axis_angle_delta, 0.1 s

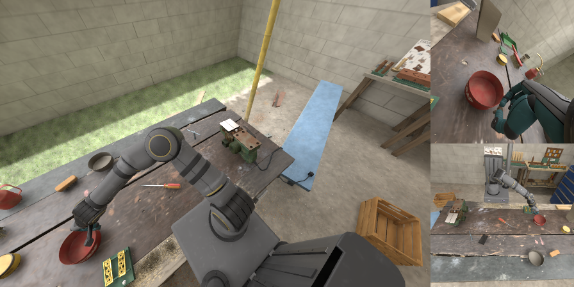R 364 432 912, -3 2 -100, 57 82 -1, 2, tips 15 27 90, 16 47 91, 5 37 57. Base. Head -38 52. Camera -1 113 1559, 49 -39 -78, -62 -78 0

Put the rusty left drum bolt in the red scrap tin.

position: -0.2 5.2 -0.8; rotation: 0.57 -0.54 -0.62 1.2; gripper: 0.0; thumb: 0.0 0.3 -0.1; index: 0.0 -0.2 -0.1; middle: 0.0 0.0 0.0
head: 0.1 0.0
